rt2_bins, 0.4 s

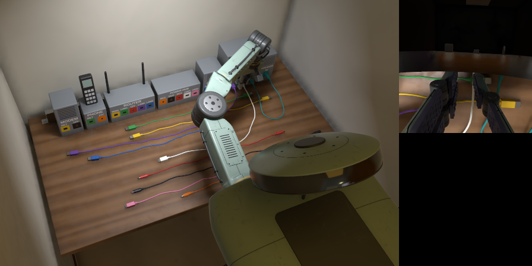R 848 -284 882, 20 1 -98, 4 -100 0, 21. Base. Camera -181 417 2123, 54 -28 -79, -39 -92 6

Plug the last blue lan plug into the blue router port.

0 113 204 140 126 133 171 162 128 128 128
